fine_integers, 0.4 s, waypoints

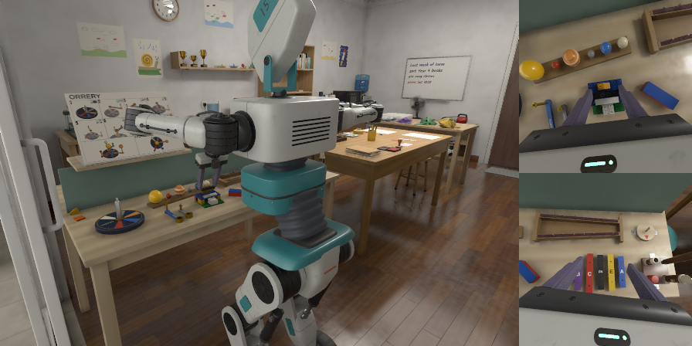R 420 -386 180, 49 -7 -87, -15 -99 0, 106. L 457 55 76, 37 -2 -93, -5 -100 0, 63. Base. Camera -613 667 517, 73 -62 -30, -65 -76 0
42022,-38571,18006,29897,-2185,7962,10603,45662,5490,7609,30714,-773,5983,6254,0,0,0

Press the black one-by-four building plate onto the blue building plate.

42033,-38565,18004,29897,-2183,7961,10603,45533,5611,5977,30709,-770,5983,5255,-10,2,1
